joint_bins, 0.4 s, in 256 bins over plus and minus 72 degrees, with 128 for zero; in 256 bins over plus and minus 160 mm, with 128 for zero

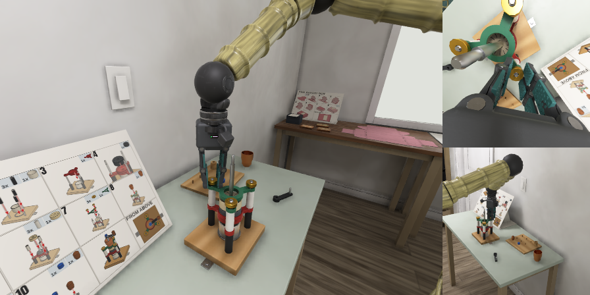R joints 112 34 43 95 -72 -56 -50, 790 -213 169, 0 1 -100, 99 13 1, 23. Torso joints 751. Base. Camera 769 244 423, 0 -94 -35, -100 -1 3

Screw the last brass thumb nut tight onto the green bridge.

132 124 121 128 135 133 197 44 128 128 128 128
